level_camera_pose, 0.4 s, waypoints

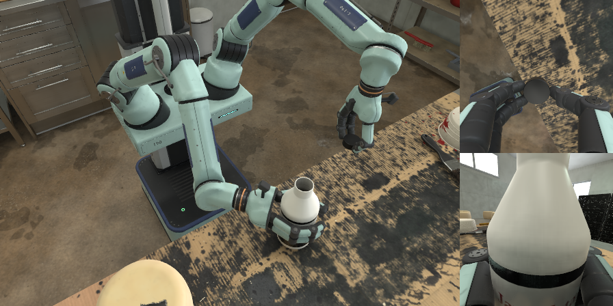R 203 716 419, 95 0 -31, -31 0 -95, 32, tips 0 -32 174, 15 23 175, -15 23 175. L 344 705 680, 0 100 0, 19 0 -98, 40, tips 0 34 176, 15 -30 178, -15 -26 178. Camera 835, -1 75 67, 100 2 0
R551679355595500469469500405032t500500500i500500500m500500500 L586676420500600500519500402040t500500500i500500500m500500500

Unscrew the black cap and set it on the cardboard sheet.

R545679337595501469469500405017t500523492i500491499m500490498 L589694419500600500510500401025t500473491i500524493m500521493
